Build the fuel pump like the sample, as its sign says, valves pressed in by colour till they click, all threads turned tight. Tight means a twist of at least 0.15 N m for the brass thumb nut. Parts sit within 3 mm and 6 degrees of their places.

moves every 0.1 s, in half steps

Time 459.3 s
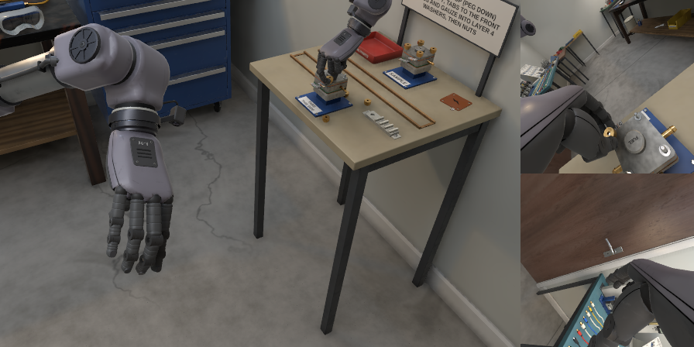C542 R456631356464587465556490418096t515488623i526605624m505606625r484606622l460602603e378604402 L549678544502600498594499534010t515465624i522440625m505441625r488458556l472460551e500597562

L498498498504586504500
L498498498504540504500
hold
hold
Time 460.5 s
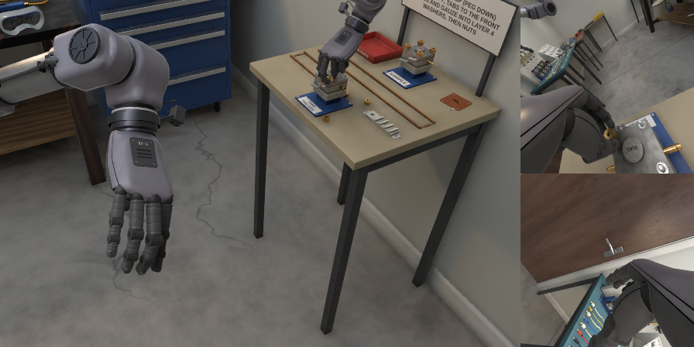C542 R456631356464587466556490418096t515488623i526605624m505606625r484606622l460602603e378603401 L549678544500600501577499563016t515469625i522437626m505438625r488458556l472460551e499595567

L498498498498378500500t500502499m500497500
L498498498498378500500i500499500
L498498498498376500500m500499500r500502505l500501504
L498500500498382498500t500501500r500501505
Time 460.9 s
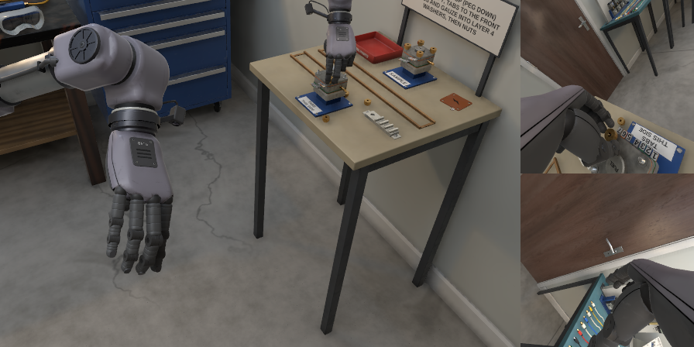C542 R456631356464587466556490418096t515488623i526605624m505606625r484606622l460602603e378603401 L548678544499600501489499599020t516470624i522435626m505436625r488459558l472461552e489582585

L498500498498400498500r500501505l500502505
L500500498498418498500r500501505l500501504
L502500498500426496500r500501504l500501504
L500500498500426496500r500501504
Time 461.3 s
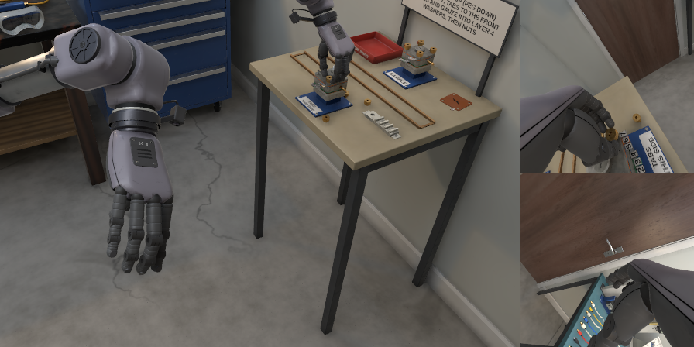C542 R456631356464587466556490418096t515488623i526605624m505606625r484606622l460602603e378603401 L548678544499600500434499575021t515471624i522436626m505436625r489460564l473462558e476580589

L498500496500428498500r500500502l500500502
L500500496500426498500
L500500496502424498500
L500502498502416498500
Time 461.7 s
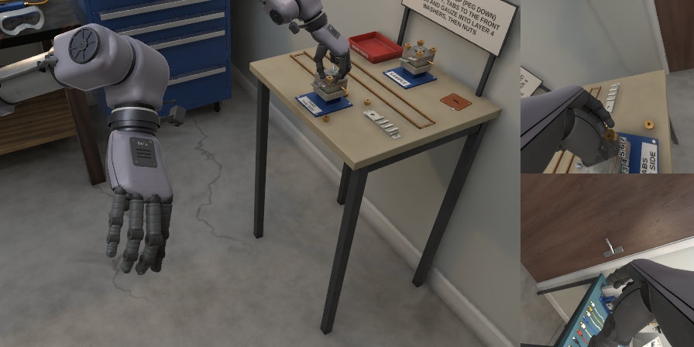C542 R456631356464587466556490418096t515488623i526605624m505606625r484606622l460602603e378603402 L548677544499600500405499530021t515471624i522436626m505436625r489460566l473462559e462589582

L502502500502410498500
L504502498502398498500
L504500498502386498500
L504500498502380498500
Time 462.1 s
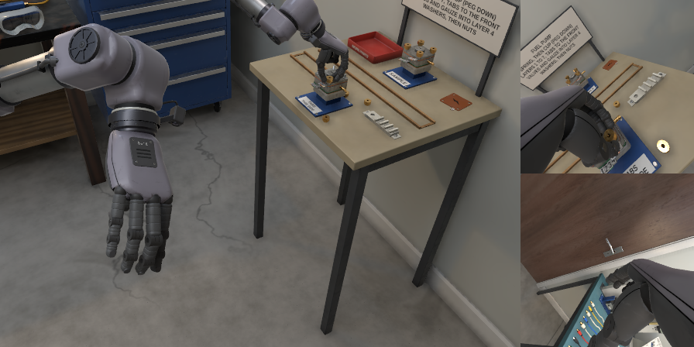C542 R456631356464587465556490418096t515488623i526605624m505606625r484606622l460602603e378604402 L549678543500600499410499457021t515471624i522436626m505436625r489460566l473462559e456600567

L502500502502380500500
L502500500502378500500
L500500500504380502500
L500500500502380502500
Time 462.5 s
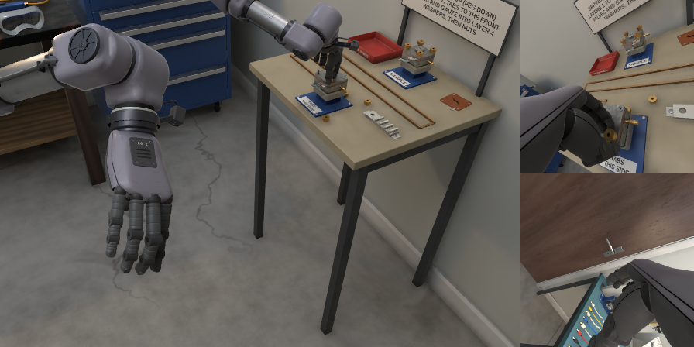C542 R456631356464587465556490418096t515488623i526605624m505606625r484606622l460602603e378603402 L549678544501600499475499403021t515471624i522436626m505436625r489460566l473462559e465610548

L502500500502384502500
L500500502504418502500
L500498500504464502500
hold
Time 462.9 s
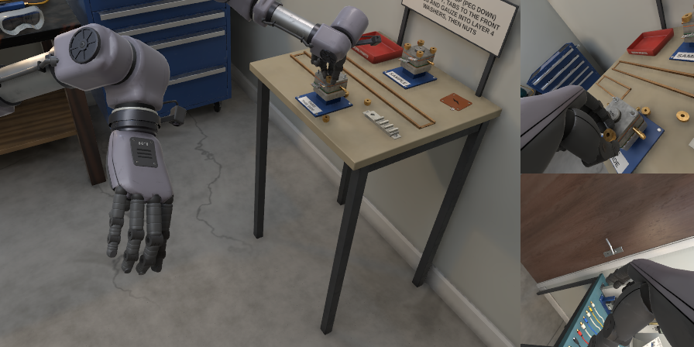C542 R456631356464587465556490418096t515488623i526605624m505606625r484606622l460602603e378603402 L549678544501600500522500402020t516471624i522436625m505436625r489460566l473462559e478611541

L498500500500498502500
hold
hold
L500500498500508500500i500501500m500501500
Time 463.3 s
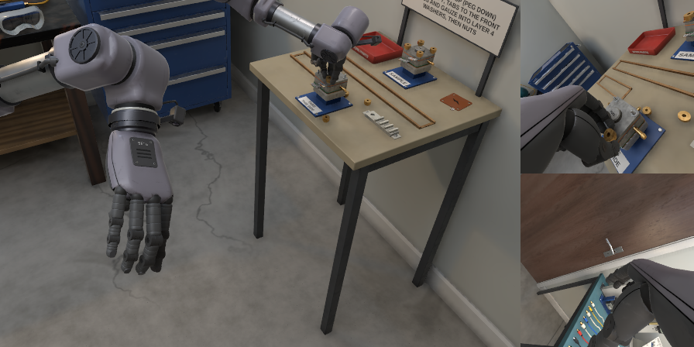C542 R456631356464587466556490418096t515488623i526605624m505606625r484606622l460602603e378603402 L549678544500600500522500403021t516471624i522436625m505436625r489460566l473462559e478611541

L498500498500522500500t499497500i500505500m500504500
L498502498500560500500m500505500
L498502498500598500500t500496501i499506500m500505500
L498500498500616500500t500497501i500500499m500499500
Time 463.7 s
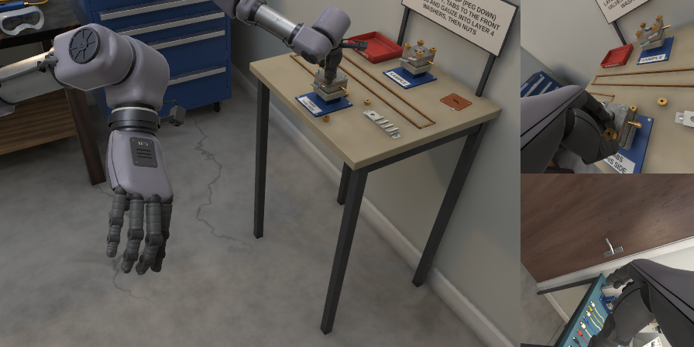C542 R456631356464587466556490418096t515488623i526605624m505606625r484606622l460602603e378603402 L549678544500600500471500404015t515469625i522439626m505439626r489460566l473462559e469611544

L500500498500622500500t500497499i500504499m500502499
L500500498498620498500t501485494i499511496m500508496r500500498l500500498
L498498498498622498500t503475489i499517494m500514494r500500497
L498498498498620498500t503472488i499516494m500515493l500500497
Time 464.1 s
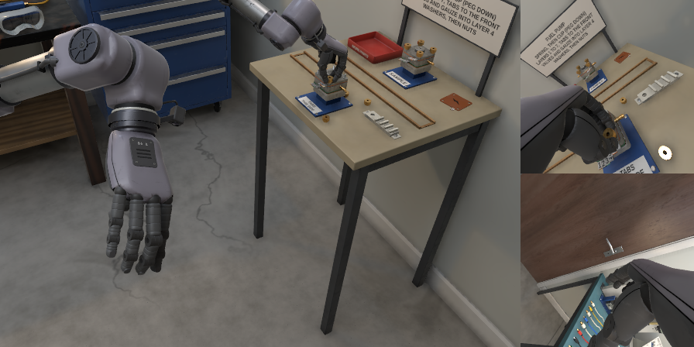C542 R456631356464587466556490418096t515488623i526605624m505606625r484606622l460602603e378603401 L548678543500600501408500460010t515466623i522441625m505440625r489460564l473462557e456603561

L498498498498620500500i499517493r500500497
L498498500498606500500r500500497l500500498
L498498500498590498500l500500498
L498498500498584500500i499516494r500500497l500500498
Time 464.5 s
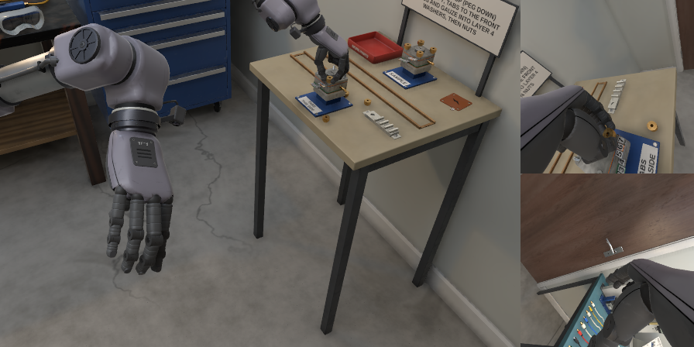C542 R456631356464587466556490418096t515488623i526605624m505606625r484606622l460602603e378603401 L548678544500600501403500526010t515466624i521441625m505441625r489460561l473462555e459592578

L500498500498576500500
L500498500498574500500r500499497l500499498
L500498500500572500500
L500498500500570502500
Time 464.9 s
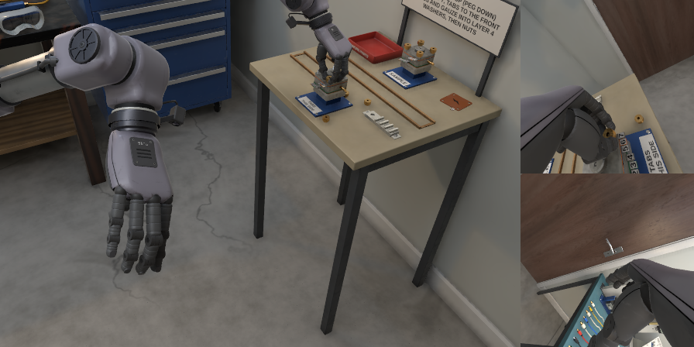C542 R456631356464587466556490418096t515488623i526605624m505606625r484606622l460602603e378603402 L548678544501600500435500576010t515466624i521442625m505441625r488459557l473461553e471583587

L500498500500574502500r500499499l500499498
L500498500500576502500
L500498500500586502500
L500498500500602502500r500499499l500499499
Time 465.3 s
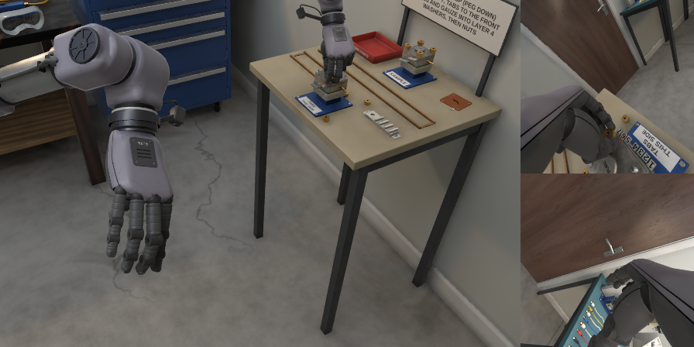C542 R456631356464587465556490418096t515488623i526605624m505606625r484606622l460602603e378603402 L548678544501600501488499599010t515466624i521442625m505441625r488458557l472460551e485580588

L500498500498618502500
L502498500500622502500
L502498498500620502500
L502498498502622502500
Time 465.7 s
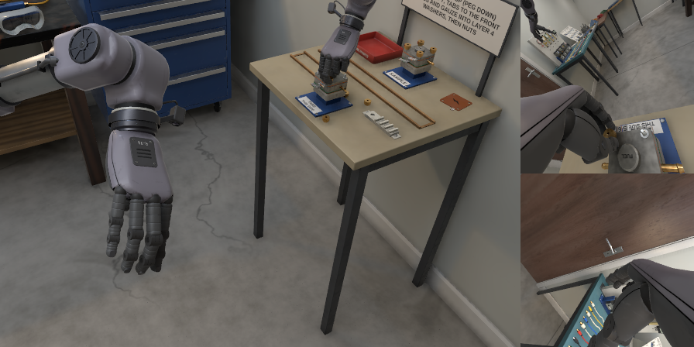C542 R456631356464587465556490418096t515488623i526605624m505606625r484606622l460602603e378604402 L548678544501600499568500574010t516466624i521442625m505442625r488457556l472460550e496591573

L502498498502622502500
L502498498504622502500t501472488
L502498498504594502500
L500498498504548502500
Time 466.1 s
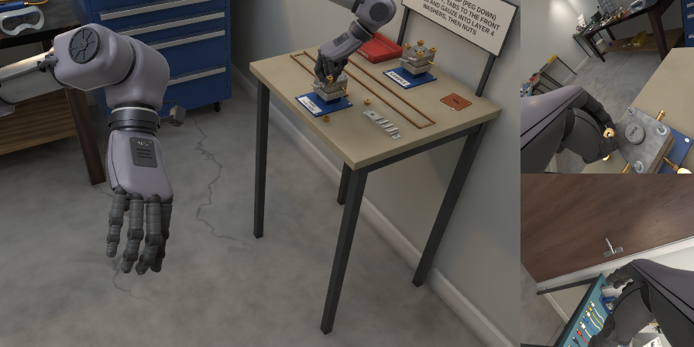C542 R456631356464587465556490418096t515488623i526605624m505606625r484606622l460602603e378604402 L549678544500600499600500509010t516466624i521441625m505442624r488457556l472460550e500601554

L500498498502514502500
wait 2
L500498498502500500500
Lt500485495i499508497m500506497
L500498500502498500500t500501500i500501500m500501500
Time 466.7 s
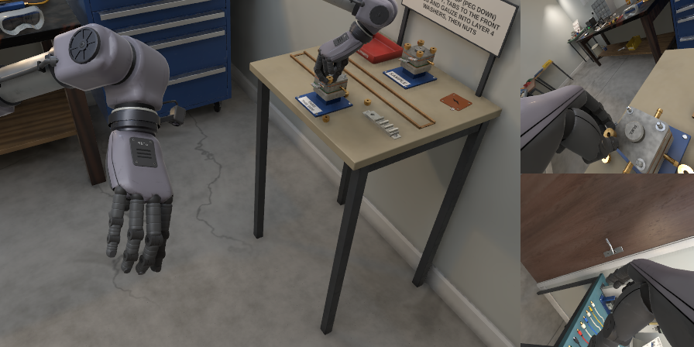C542 R456631356464587466556490418096t515488623i526605624m505606625r484606622l460602603e378603402 L549678544500600499600500507010t516466624i521441625m505442624r488457556l472460550e501602552

L502496500502492500500i500499500m500499500
L502496500502486500500
L502496502500462500500t499500500i500499500m500499500
L500498500500426500500
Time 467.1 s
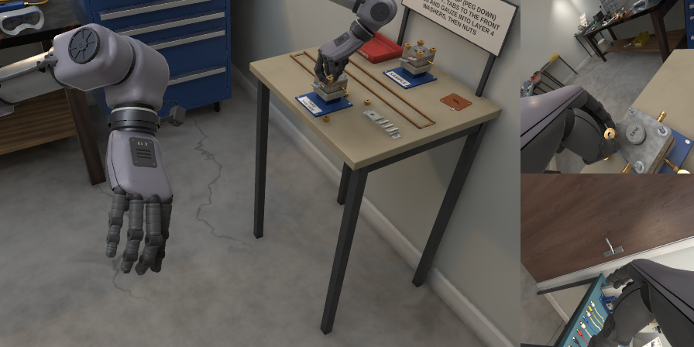C542 R456631356464587466556490418096t515488623i526605624m505606625r484606622l460602603e378603401 L549678544500600500598500520015t516469624i522438626m505440625r488457556l472460550e501600555

L498498502500398500500t500504499i500497499m500496499
L498498500500390500500
L498498500498388500500
L498500500498388498500t500500501i500498500m500499500r500501504l500501503
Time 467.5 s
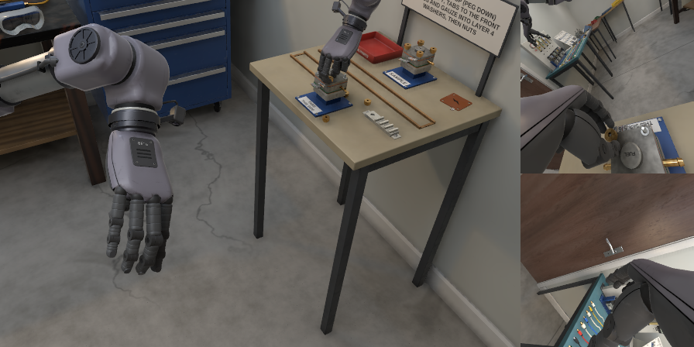C542 R456631356464587466556490418096t515488623i526605624m505606625r484606622l460602603e378603401 L549678544500600501565500576020t516472623i522436625m505437624r488457556l472460550e496591573

L498500500498388498500t499499501m500499501r500502506l501503505
L498500498498390500500r500503507l501502506
L498500498498396500500r500501505l500501505
L498502500500406498500r500500504l500500504
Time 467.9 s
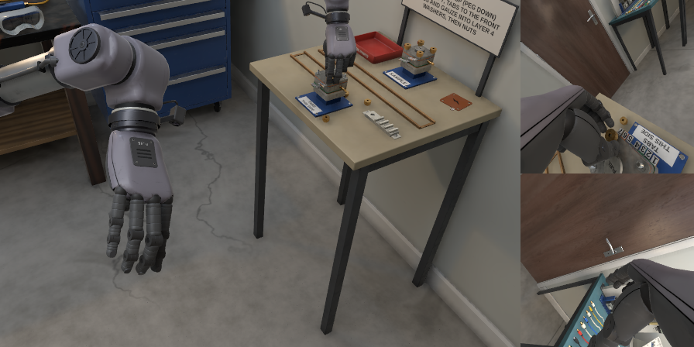C542 R456631356464587466556490418096t515488623i526605624m505606625r484606622l460602603e378603401 L548678544499600500481499598021t515471624i522435625m505435625r489460563l473462556e486580588

L498502500500416498500r500500503
L500502498500422498500
L500500496500426498500l500500501
L500500496500426496500
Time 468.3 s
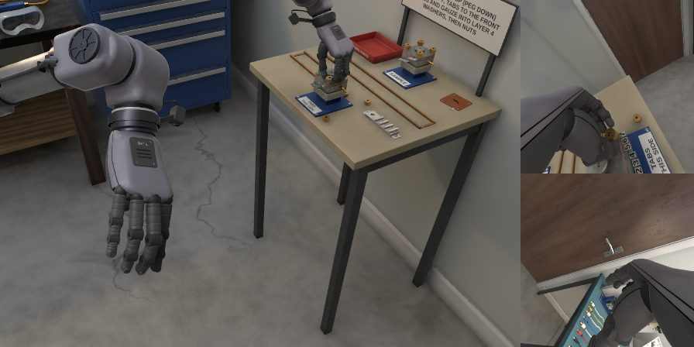C542 R456631356464587466556490418096t515488623i526605624m505606625r484606622l460602603e378603402 L548678544498600500431499573021t515471624i522435625m505435625r489460566l473462559e473582588

L500500496500424496500
L500502498500424498500
L500502498502424498500
L500502498502446498500
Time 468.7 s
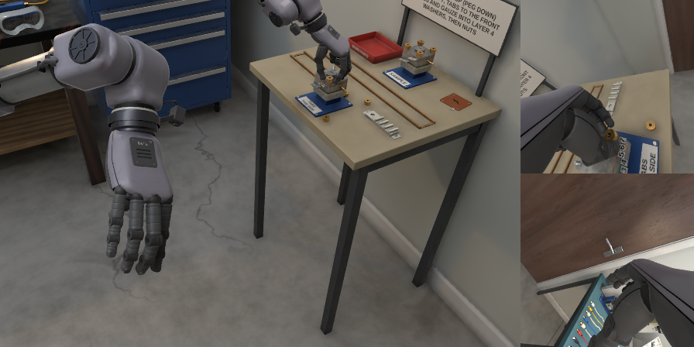C542 R456631356464587466556490418096t515488623i526605624m505606625r484606622l460602603e378603402 L548678544499600499404499526021t515471624i522435625m505435625r489460566l473462559e460591580

L500502498502474496500
hold
hold
L500500500500500500500
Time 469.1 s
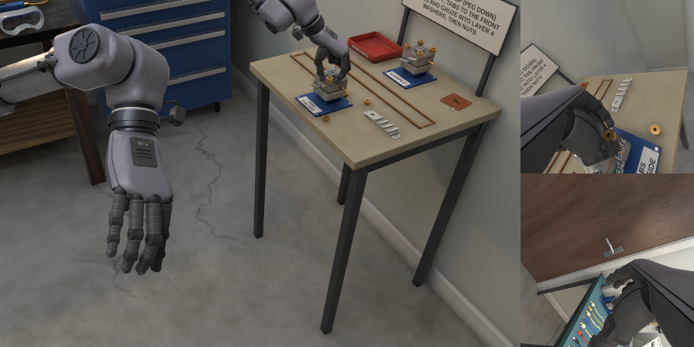C542 R456631356464587466556490418096t515488623i526605624m505606625r484606622l460602603e378603402 L549678543501600500401501515021t515471624i522435625m505435625r489460566l473462559e458593577

hold
Lt500498500i500502500m500502500
L498502498500502500500t500496500i500504500m500505500
L498502498500506502500t500496500i500504500
L498502498500514502500t500496500i500505500m500505500
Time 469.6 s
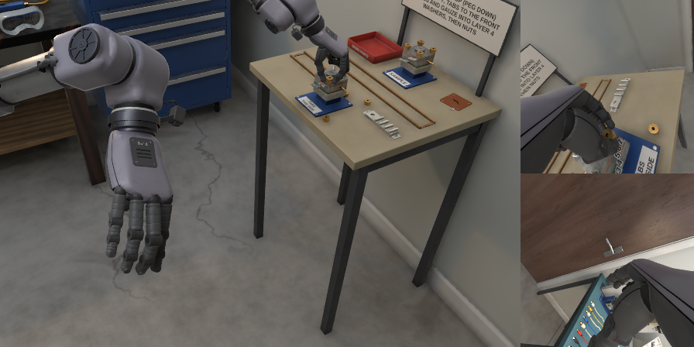C542 R456631356464587466556490418096t515488623i526605624m505606625r484606622l460602603e378603402 L548678543500600500402500518015t515468624i522439625m505439625r489460566l473462559e458593577

L500500500500528500500t500498500i500505500m500499500
L498500502500548500500t500501500i500505500m500499500
L498500502500564500500t500496499i500502499m500503499
L500500504500572500500t502474490i499511495m500515494r500500498l500500498
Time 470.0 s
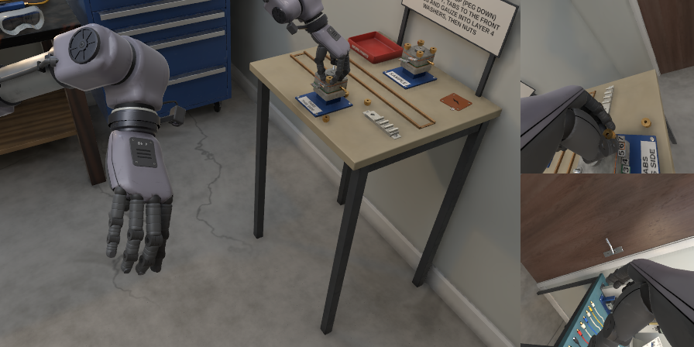C542 R456631356464587466556490418096t515488623i526605624m505606625r484606622l460602603e378603401 L548679543500600500415500552013t516468624i521441625m505439626r489460566l473462559e463588582

L498500502500574500500t505456476i498521490m500524488r500500497
L498500502500576502500t507449466i498527486m500527483l500500497
L498500502500574502500t507451467r500500497
L502498502500574502500t506453468m500528483r500500497l500500498
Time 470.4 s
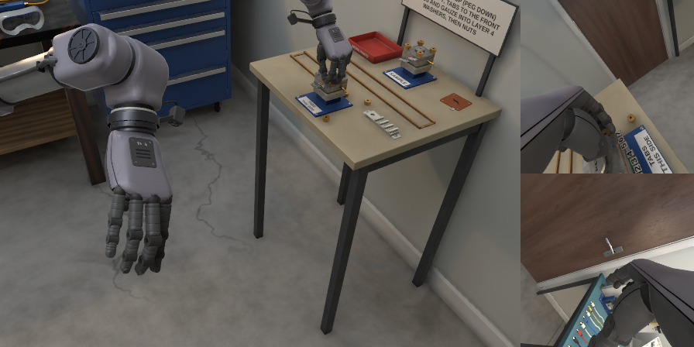C542 R456631356464587465556490418096t515488623i526605624m505606625r484606622l460602603e378603402 L547679544500600500448500585005t517462623i521447623m505439625r489460563l473462557e477580589

L506496503500574500500i498520490m500530482l500500498
L506496501498574500500r500500497l500500498
L506496501498564502500
L506496500498540502500t505455469i498520489m500530481r500499497l500499498
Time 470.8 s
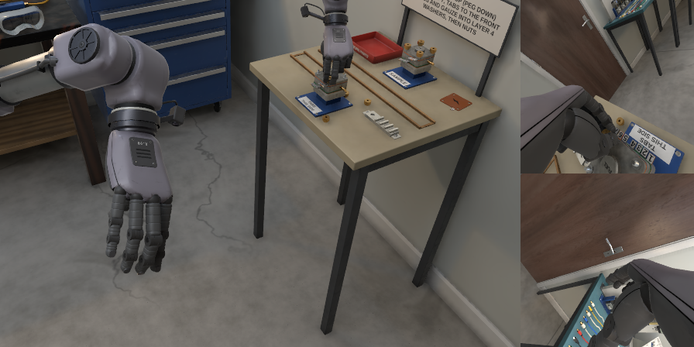C542 R456631356464587465556490418096t515488623i526605624m505606625r484606622l460602603e378603402 L547679544500600500499500600004t518462623i521446624m505439625r489460559l473462554e487582586

hold
hold
L506496498t503456470r500499499l500499498
L506496498502508500500
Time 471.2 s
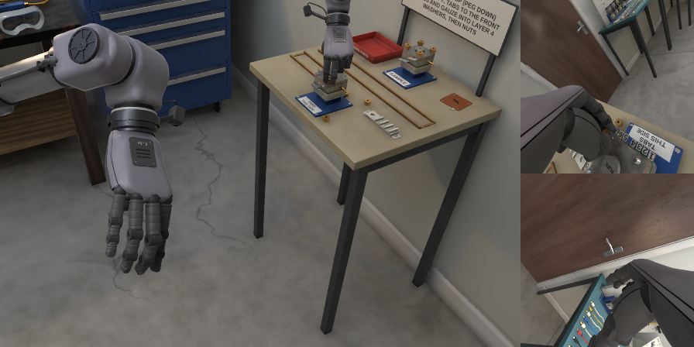C542 R456631356464587466556490418096t515488623i526605624m505606625r484606622l460602603e378603402 L547679544499600499502501600004t519462623i521446624m505440625r488459557l472461552e489582585

L506496500502534500500
L506496500500548500500t502456469r500499499l500499499
L506496498500534500500
hold
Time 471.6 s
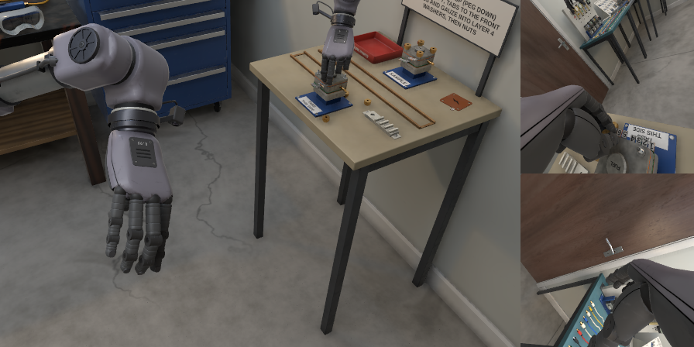C542 R456631356464587466556490418096t515488623i526605624m505606625r484606622l460602603e378603402 L547679545499600500526501597002t518461622i521449622m505439625r488458556l472460551e492586581

hold
Lt503457472i499518490m500531481
Lt501470484i499512494m500522489
L516494495t500492497i500503499m500506498
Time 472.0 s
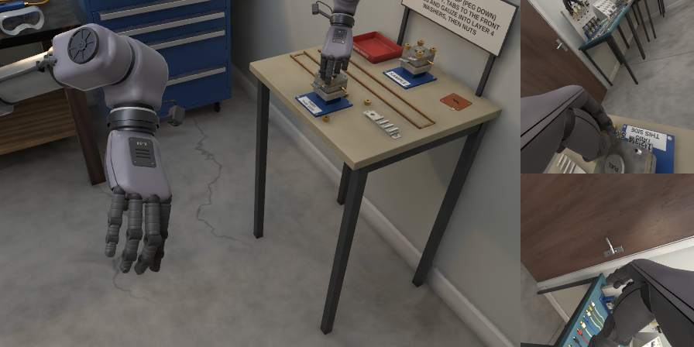C542 R455631357464587466556490418096t515488623i526605624m505606625r484606622l460602603e378603402 L546679545499600500527501596000t517461622i521452622m505439626r488458556l472460551e492586581

L516492495t500500499i500499500m500499500
L516492495i500495501
L514490495t499500499m500500499
L513490493500496498500t499501500i500495501m500501499
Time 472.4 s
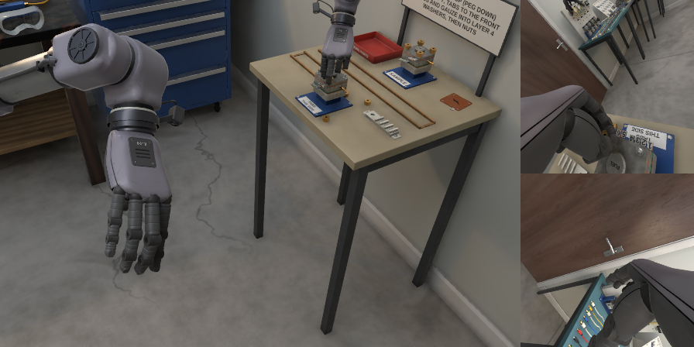C542 R455631357464587466556490418096t515488623i526605624m505606625r484606622l460602603e378603402 L547678545499600500527500596003t518462622i521453620m505436626r488458556l472460551e492585581

L513492493500494498500t499503500i501493502m500499499
L511494493500488498500t498509501i501484504m500495499r500501504l500501503
L511496493500474498500t497511502i502480505r500502506l500501504
L511496491500448498500t498508502i502476505m500496499r500502508l500501504
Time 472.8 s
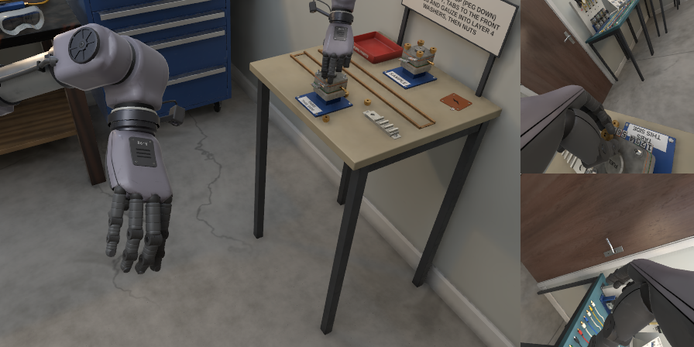C542 R456631357464587466556491418096t515488623i526605624m505606625r484606622l460602603e378603402 L547678546499600501513500599017t515471623i521447621m505431625r489459560l472461554e491583583

L511500487500424498500t499503502i502474506m500499500l500501505
L511504489500412498500t500500501i502475505m500501500r500500504
L500504498500424500500i500498500m500503500r500500502l500501504
L496502500498454500500i499508499m500503500l500501502
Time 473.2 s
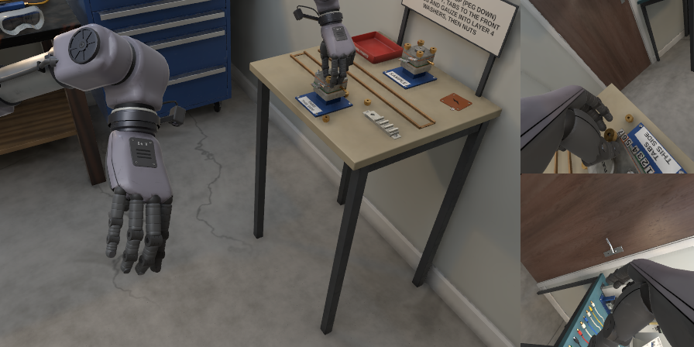C542 R456631356464587466556490418096t515488623i526605624m505606625r484606622l460602603e378603401 L548678544499600500460499591029t515473625i523425626m505432625r489460565l473462559e483579589

Li499511499
hold
L500500500i500503500
Lt500498500i500502500m500502500r500500501
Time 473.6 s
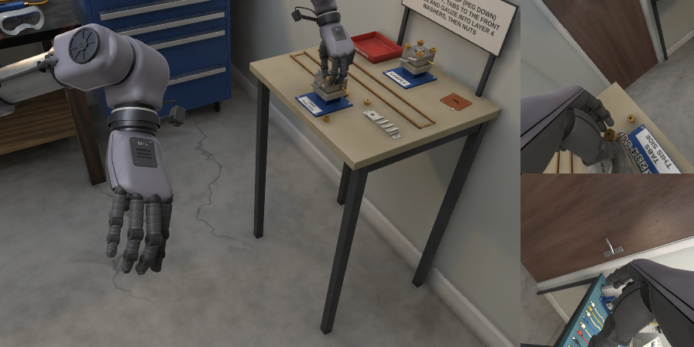C542 R456631356464587466556490418096t515488623i526605624m505606625r484606622l460602603e378603402 L548678544500600500457500590024t515472625i522433626m505434625r489460565l473462559e481579589

L500502500500502500500t500495500i500505500m500505500
L498502500500506500500t500495500i499506500
L498502500500514500500t500495500i499506500m500505500
L500500500500524500500t500500499i499506500m500505500
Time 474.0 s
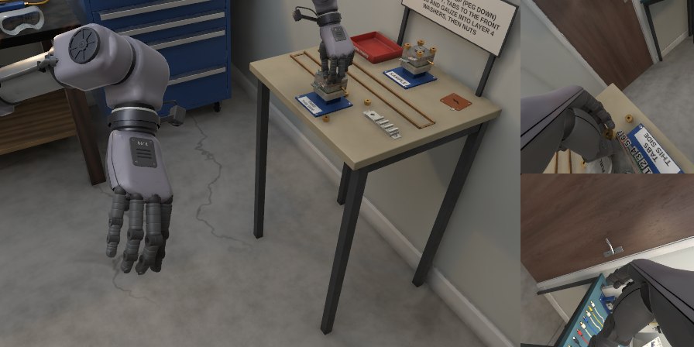C542 R456631356464587466556490418096t515488623i526605624m505606625r484606622l460602603e378603402 L548679544500600500461500592015t515468625i522439626m505438625r489460566l473462559e482579589

L500500500500540500500i499506500m500501500
L500500500500552500500t501484495i499508497m500506497r500500499
L500500502500556500500t504463484i499517492m500515492r500500497l500500498
L500498502500556500500t508448468i498525486m500523486
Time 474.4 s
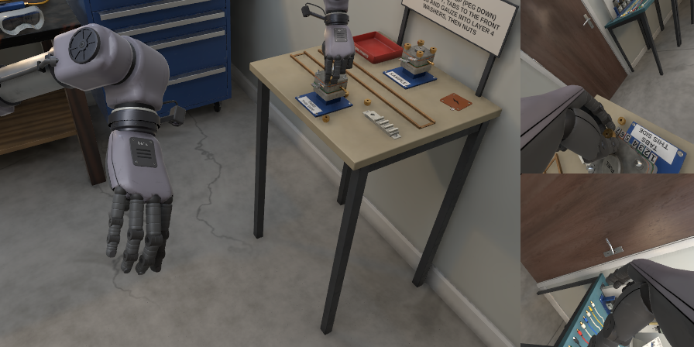C542 R456631356464587466556490418096t515488623i526605624m505606625r484606622l460602603e378603402 L548679544500600500500500600010t516466624i521442625m505440625r489460565l473462558e488582586

L502498500500558500500t507450467i498526486m500524485r500500497l500500497
L500498500500550502500t506454470i498525487m500523486r500500497
L500498498500528502500t507452467i498527486m500525485l500500498
Lr500500497l500500498
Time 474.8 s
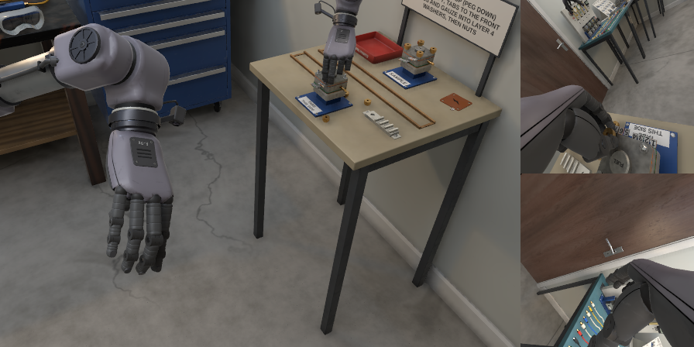C542 R456631356464587466556490418096t515488623i526605624m505606625r484606622l460602603e378603402 L548679545500600500527500596009t516464624i521442625m505441625r489460561l473462556e492586580

L500498498500502500500r500500497l500500498
Ll500499498
Lt506452467r500499497l500499498
L500498498500508500500
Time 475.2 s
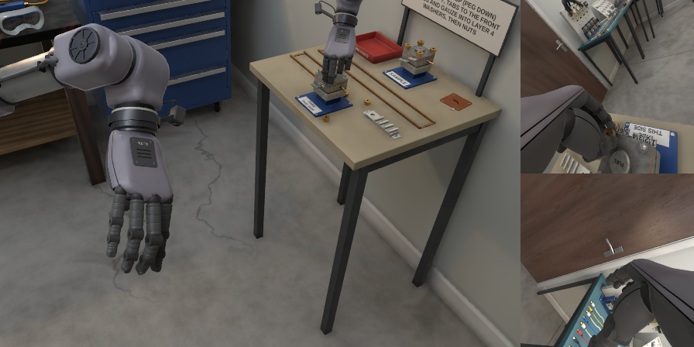C542 R456631356464587466556490418096t515488623i526605624m505606625r484606622l460602603e378603402 L548679545500600499528501596008t516464624i521441625m505441625r488459558l473461553e492586580

L500498498500532500500l500499498
L500498498502548500500r500499499
L500498498502534500500
hold
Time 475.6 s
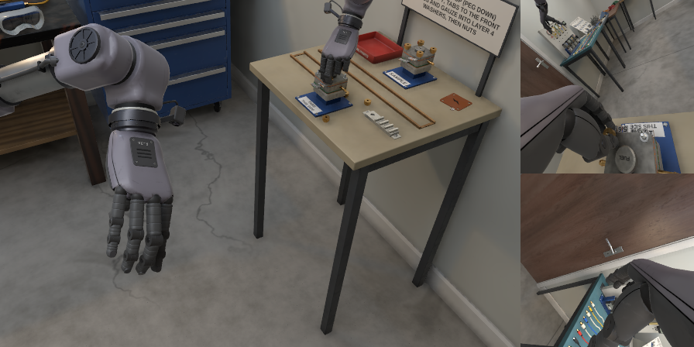C542 R456631356464587465556490418096t515488623i526605624m505606625r484606622l460602603e378603402 L548679545500600500550500587008t516464624i521441625m505441625r488458556l472461552e495590575

hold
L500498498500526502500
L500498500500550502500
L500498498500540500500
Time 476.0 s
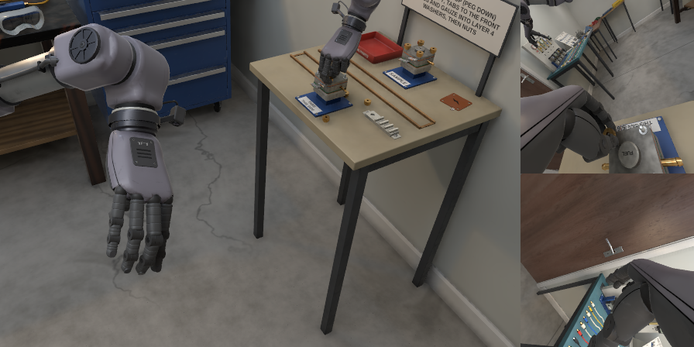C542 R456631356464587465556490418096t515488623i526605624m505606625r484606622l460602603e378603402 L548679545500600499565501576008t517464624i521441625m505441625r488458556l472461552e498592570

hold
L498498498502504500500
Lt504452468i498528485m500524485r500499499l500499499
hold
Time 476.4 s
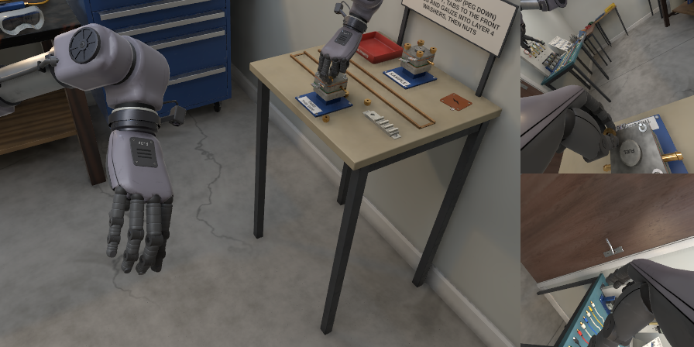C542 R456631356464587466556490418096t515488623i526605624m505606625r484606622l460602603e378603402 L548679545500600500570500572008t517465624i521441625m505441624r488457556l472460551e498593569

L498498500500504500500
L498498500500528500500
L500498500500548500500
L500498500500538500500
